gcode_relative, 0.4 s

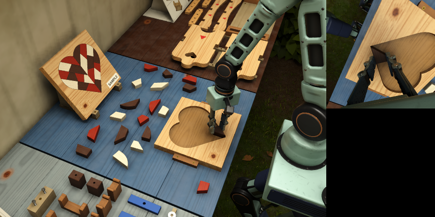R 307 -88 851, 0 0 -100, 71 71 0, 31. Base. Camera 174 709 1735, 28 -64 -71, -91 -41 1

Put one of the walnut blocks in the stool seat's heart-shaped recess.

G91 G1 X0.2 Y0.0 Z-1.0 A0.0 B0.0 C0.0 S40.8
